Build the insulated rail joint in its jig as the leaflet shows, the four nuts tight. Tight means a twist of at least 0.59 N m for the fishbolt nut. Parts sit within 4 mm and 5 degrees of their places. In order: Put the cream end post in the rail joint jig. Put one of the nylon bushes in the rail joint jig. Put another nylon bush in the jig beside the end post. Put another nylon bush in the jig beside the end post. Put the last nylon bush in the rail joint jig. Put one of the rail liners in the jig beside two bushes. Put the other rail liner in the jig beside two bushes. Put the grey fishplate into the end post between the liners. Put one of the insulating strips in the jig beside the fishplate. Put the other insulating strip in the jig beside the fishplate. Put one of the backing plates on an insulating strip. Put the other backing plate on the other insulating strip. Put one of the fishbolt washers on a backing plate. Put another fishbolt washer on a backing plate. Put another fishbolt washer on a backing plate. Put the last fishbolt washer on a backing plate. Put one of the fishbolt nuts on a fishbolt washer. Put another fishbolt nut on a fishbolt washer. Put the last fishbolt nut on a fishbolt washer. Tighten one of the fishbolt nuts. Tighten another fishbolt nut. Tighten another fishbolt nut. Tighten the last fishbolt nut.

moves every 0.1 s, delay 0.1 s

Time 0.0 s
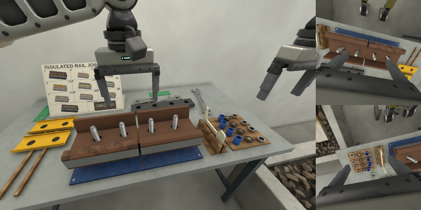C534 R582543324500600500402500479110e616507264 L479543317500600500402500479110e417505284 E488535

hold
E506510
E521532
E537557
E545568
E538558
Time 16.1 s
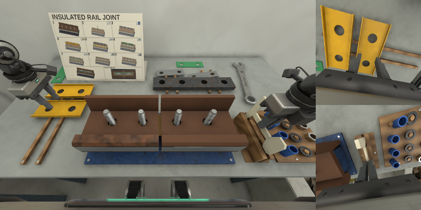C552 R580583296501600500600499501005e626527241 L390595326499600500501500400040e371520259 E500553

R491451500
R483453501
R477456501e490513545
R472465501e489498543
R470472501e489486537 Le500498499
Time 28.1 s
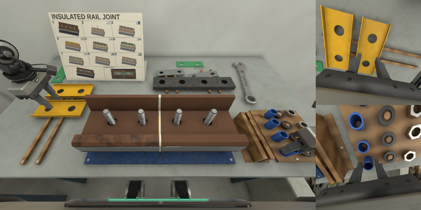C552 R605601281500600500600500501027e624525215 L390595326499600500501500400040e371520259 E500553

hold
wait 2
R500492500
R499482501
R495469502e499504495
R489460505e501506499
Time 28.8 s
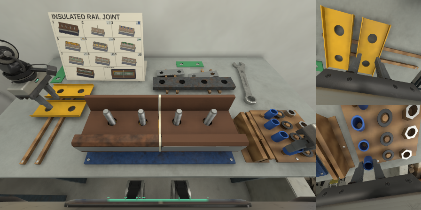C552 R605596281500600500600500501027e624525214 L390595326499600500501500400040e371520259 E500553

R479459509
R469463513
R462466515
R460468516500500501500
R459469517
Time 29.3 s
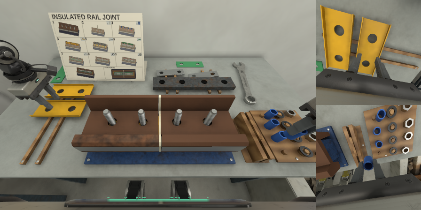C552 R590575287501600500600499501027e626526223 L390595326499600500501500400040e371520259 E500553

R459470517
R456474515
R453478512
R451484509e485486555
R449490506e480486554
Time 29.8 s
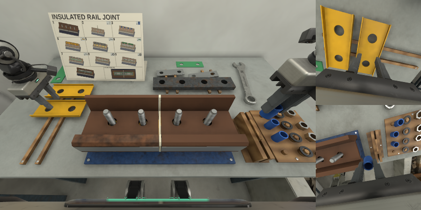C552 R565560295500600500600500501027e624523252 L390595326499600500501500400040e371520259 E500553

R447495504e474487554
R446499502
R446500501
R446500500
R446500500
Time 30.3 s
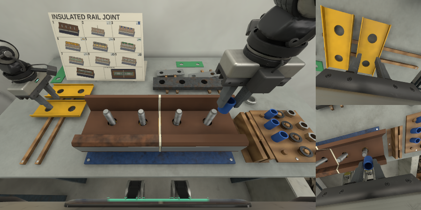C552 R536558296500600500600500501027e609516282 L390595326499600500501500400040e371520259 E500553

R447500501
R447500501e450489531
R446500501e448489526
R446500501
R447500501
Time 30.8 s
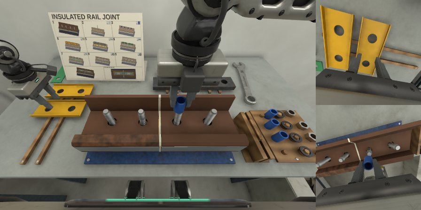C552 R507558297500600500600500501026e581510301 L390595326499600500501500400040e371520259 E500553

R447499501
R446500501
R446501502
R447501503
R451502504
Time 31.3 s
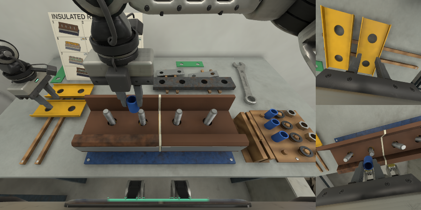C552 R477558297500600499600500501026e551508307 L390595326499600500501500400040e371520259 E500553

R456502505
R467502504
R479501503
R491500502
R498500501
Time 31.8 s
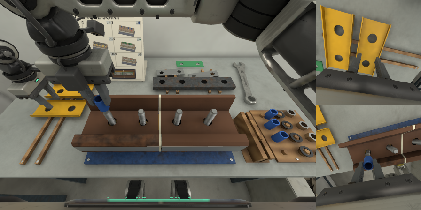C552 R459559299500600500600500501026e531508304 L390595326499600500501500400040e371520259 E500553

hold
hold
R500505501501500500500
R500510501
R500513500
R500515500
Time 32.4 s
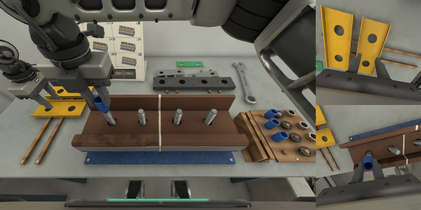C552 R459562299500600501600500501026e531509304 L390595326499600500501500400040e371520259 E500553

R500521500
R500527500
R500529500
R500528501
R500521501
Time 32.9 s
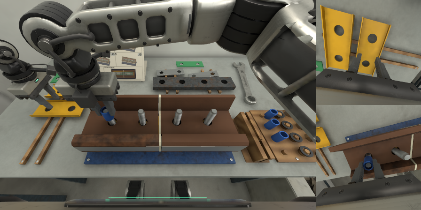C552 R459575299500600501600500501026e530517305 L390595326499600500501500400040e371520259 E500553

R500513501
R500507501
R500503501500500500511
hold
hold
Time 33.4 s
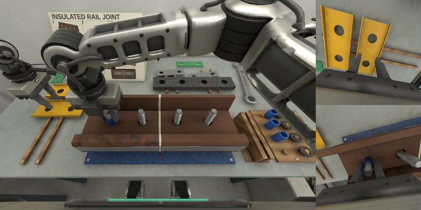C552 R459581299500600501600500501037e530518306 L390595326499600500501500400040e371520259 E500553

hold
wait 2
R500493499
R499487499
R499485499
R500487499
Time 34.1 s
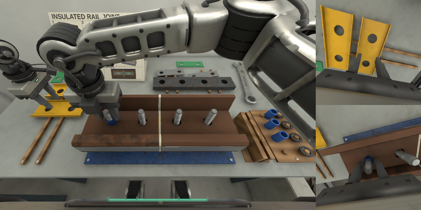C552 R459578299500600501600500501037e530517305 L390595326499600500501500400040e371520259 E500553

R500492500
R500496501
R500499500
hold
R500501500500500499485
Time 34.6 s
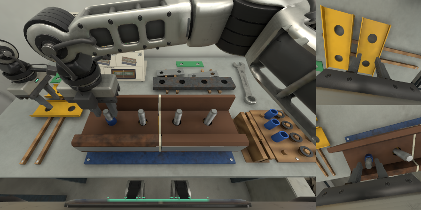C552 R458574299500600501600500501037e530515305 L390595326499600500501500400040e371520259 E500553

hold
R500500500
hold
R500500500
R500504500
R500508500
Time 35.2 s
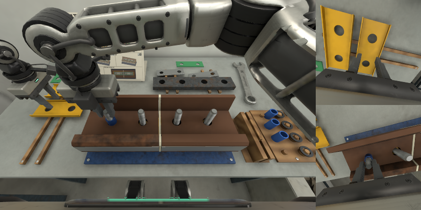C552 R458574299500600501600500501022e530515305 L390595326499600500501500400040e371520259 E500553

R500510500
R500511500
R500511500
R500511500
R500512500
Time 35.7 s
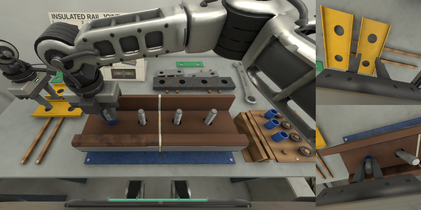C552 R458579299500600501600500501022e530517305 L390595326499600500501500400040e371520259 E500553

R500514500499500500500
R500515500
hold
hold
R500506500
R500496500
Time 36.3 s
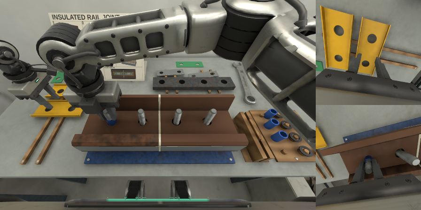C552 R458579299500600501600500501022e530518306 L390595326499600500501500400040e371520260 E500553

R500477500
R502459499500500500524
R514457499
R529466500
R543482500
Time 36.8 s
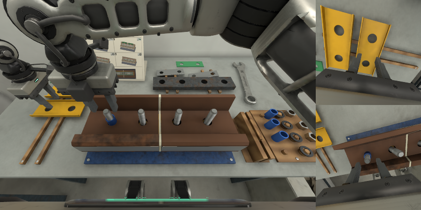C552 R461565299500600500600500501046e533510305 L390594326499600500501500400040e371520259 E500553

R551495498
R554501498
R555503498
R555503498
R555503498
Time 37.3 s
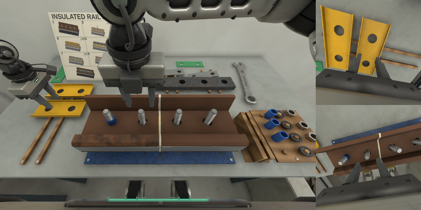C552 R488561298500600501600500501046e559508307 L390595326499600500501500400040e371520259 E500553

R555503498
R555503498
R555502499
R554502499
R554503498
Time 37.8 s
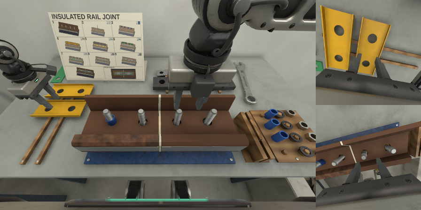C552 R518562297500600500600500501046e590512297 L390595326499600500501500400040e371520259 E500553

R555503498
R555502498
R554502498
R554503499
R554504499
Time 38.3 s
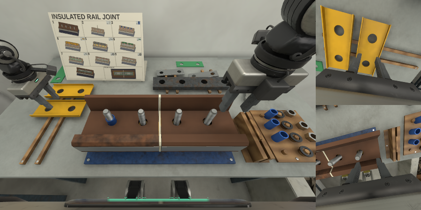C552 R548563296500600500600500501046e615519273 L390595326499600500501500400040e371520259 E500553

R554509498
R553514498
R550520498
R547525497
R546529497
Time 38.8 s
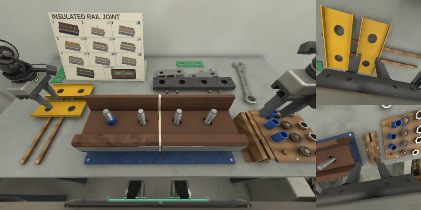C552 R577569296500600500600500501046e626525244 L390595326499600500501500400040e371520259 E500553

R545530497
R541529497
R537527498e498502481 Le500500501
R528520499
R518512499
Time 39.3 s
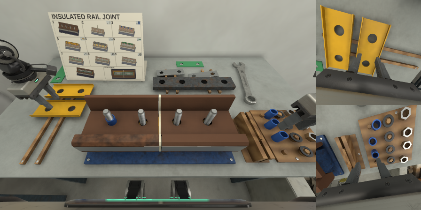C552 R600585294500600500600500501046e626526227 L390595326499600500501500400040e371520259 E500553

R508505499
R502501500
hold
hold
R500506500
R500512500
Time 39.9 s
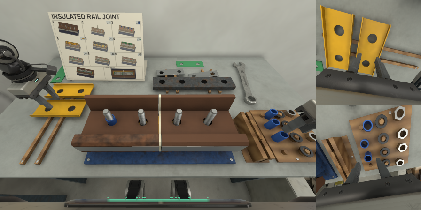C552 R605588294500600500600500501046e626526225 L390594326499600500501500400040e371520259 E500553

R499517500
R499518501
R500516501
R500514500
R500512500
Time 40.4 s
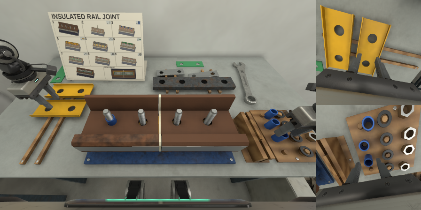C552 R605597294500600500600500501046e626526227 L390595326499600500501500400040e371520259 E500553

R500509500
R500505500
R500502500
R500501500
R500501500500500501460
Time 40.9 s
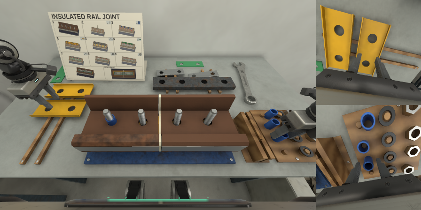C552 R605601294500600500600500501046e626526228 L390595326499600500501500400040e371520259 E500553

R500500500500500501460
R500500500500500500465
hold
hold
hold
R500492500
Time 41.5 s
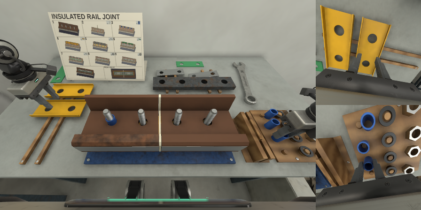C552 R605601294500600500600500501027e626526228 L390595326499600500501500400040e371520259 E500553

R499482500
R496470500
R490461501
R479459501
R469461502499500500500
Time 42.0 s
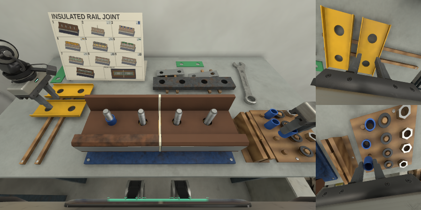C552 R603589294500600501600500501027e626525226 L390594326499600500501500400040e371520259 E500553

R463465503
R459468503
R458469503
R457470503
R455473504e494491543
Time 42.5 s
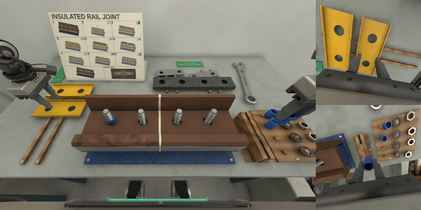C552 R583569295500600500600500501027e626525239 L390595326499600500501500400040e371520259 E500553

R453478503e490486546
R451485503e485485549
R449491502
R448496502
R447499503
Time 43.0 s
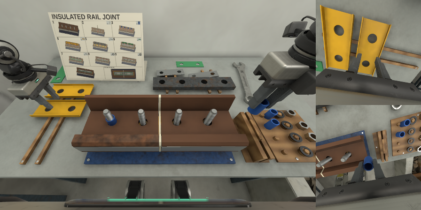C552 R557559297501600500600499501027e619519265 L390595326499600500501500400040e371520259 E500553

R447500503
R447500502
R448500502e457486539
R448500502e454488535
R448500502e451491531
